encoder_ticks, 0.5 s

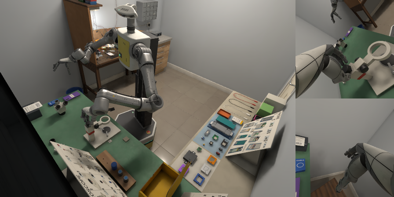R joints 29 54 -49 129 0 -91 91, 603 -278 205, 35 -3 -94, 85 -42 32, 104, tips 9 -10 133, 25 112 135, 6 113 135, -11 113 131. L joints 14 58 2 107 91 -80 -62, 576 424 192, 29 -1 -96, -18 98 -7, 35, tips 14 -25 134, 26 -76 135, 7 -76 135, -11 -44 70. Torso joints 791. Base. Camera 673 1176 956, -46 -64 -62, -84 54 7
2374,2662,1493,3521,2052,1007,3089,104,9,-10,133,25,112,135,6,113,135,-11,113,131,2212,2703,2073,3267,3082,1142,1339,35,14,-25,134,26,-76,135,7,-76,135,-11,-44,70,791,0,0,2048

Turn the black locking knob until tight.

2375,2662,1493,3521,2054,1007,3088,104,9,-10,133,25,112,135,7,113,135,-11,113,131,2164,2648,2050,3408,2710,1191,1917,35,14,-25,134,26,-76,135,7,-77,135,-11,-44,71,790,0,0,2048
